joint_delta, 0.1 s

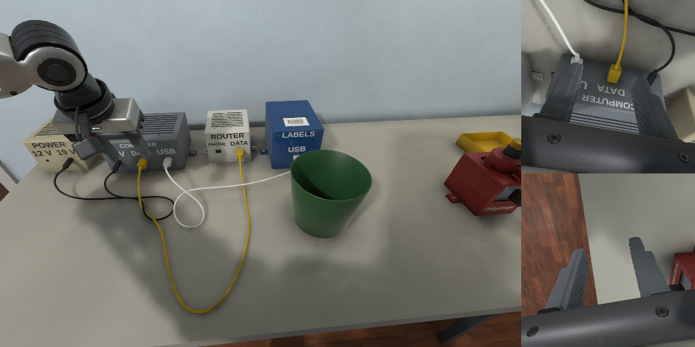R joints 127 67 -113 114 -73 94 -72, 380 -300 963, 0 0 -100, 90 45 0, 41. L joints 124 73 -120 117 82 -78 61, 441 348 919, 34 10 -94, -30 95 0, 49. Torso joints 315. Base. Head 12 41. Camera 123 18 1197, 74 16 -65, 21 -98 0

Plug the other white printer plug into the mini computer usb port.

L551593533567520411468508 B500500500
